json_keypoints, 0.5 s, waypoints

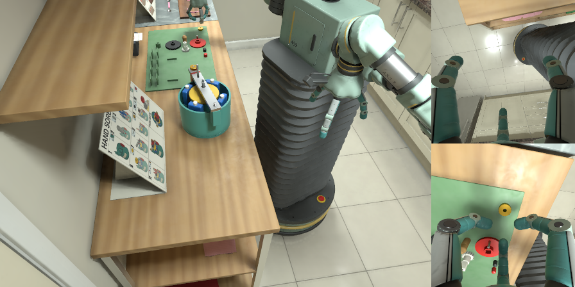R 157 -773 941, 0 1 -100, -74 67 1, 41, tips 0 -28 133, 24 15 132, -24 14 133. L 276 344 1189, 0 0 -100, 1 -100 0, 142, tips 0 82 147, 71 -41 147, -71 -41 147. Base. Camera 838 748 1780, -29 -59 -75, -88 47 -3
{"right": {"points": [156.8, -774.2, 1061.3, 179.6, -793.2, 941.1, 134.4, -752.7, 941.5], "thumb": [0.0, -28.2, 132.7], "index": [24.4, 14.6, 132.2], "middle": [-24.4, 14.5, 132.7]}, "left": {"points": [276.4, 344.1, 1308.9, 276.6, 263.0, 1189.0, 275.5, 425.1, 1188.8], "thumb": [0.0, 82.1, 146.8], "index": [71.1, -41.2, 146.5], "middle": [-71.3, -41.1, 146.7]}, "base": [0.0, 0.0, 0.000]}

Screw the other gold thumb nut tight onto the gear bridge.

{"right": {"points": [149.9, -787.0, 1047.1, 172.4, -807.1, 927.0, 127.7, -766.1, 927.1], "thumb": [0.0, -28.3, 132.7], "index": [24.4, 14.7, 132.1], "middle": [-24.5, 14.6, 132.6]}, "left": {"points": [276.3, 344.4, 1308.8, 276.5, 263.4, 1188.7, 275.4, 425.5, 1188.8], "thumb": [0.0, 82.2, 147.0], "index": [71.1, -41.1, 146.6], "middle": [-71.2, -41.0, 146.8]}, "base": [0.0, -0.1, 0.000]}
